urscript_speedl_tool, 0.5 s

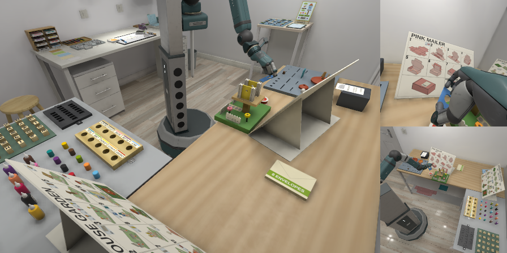R 389 418 910, 49 86 -18, 7 -24 -97, 26, tips 16 19 107, 16 75 108, 6 45 65. Base. Camera 1357, -1 62 79, 100 2 0

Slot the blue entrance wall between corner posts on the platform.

speedl(in_tool([-0.035, 0.067, -0.092, -0.33, 0.45, 0.40]), a=5)
rq_move(227)
set_thumb([0.000, 0.000, 0.000])
set_index([0.000, 0.000, 0.000])
set_middle([0.000, 0.000, 0.000])
set_base([0.000, 0.000, 0.000])
